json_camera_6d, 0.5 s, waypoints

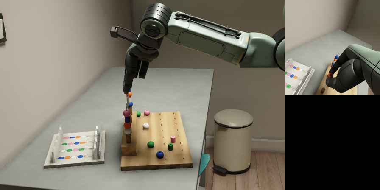R -47 -27 1113, -26 91 33, -3 -35 94, 2, tips 20 41 149, 21 71 151, 8 54 78, -13 51 69. Camera 567, -5 -94 -35
{"arm": {"position": [-0.047, -0.027, 1.113], "rotation": [-0.965, -0.234, -0.116, -0.027, -0.351, 0.936], "gripper": 0.002, "thumb": [0.020, 0.041, 0.149], "index": [0.021, 0.071, 0.151], "middle": [0.008, 0.054, 0.078], "ring": [-0.013, 0.051, 0.069]}}

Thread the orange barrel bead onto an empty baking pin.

{"arm": {"position": [-0.044, -0.006, 1.121], "rotation": [-0.965, -0.232, -0.121, -0.028, -0.368, 0.930], "gripper": 0.000, "thumb": [0.021, 0.045, 0.147], "index": [0.022, 0.066, 0.149], "middle": [0.008, 0.053, 0.080], "ring": [-0.013, 0.050, 0.070]}}
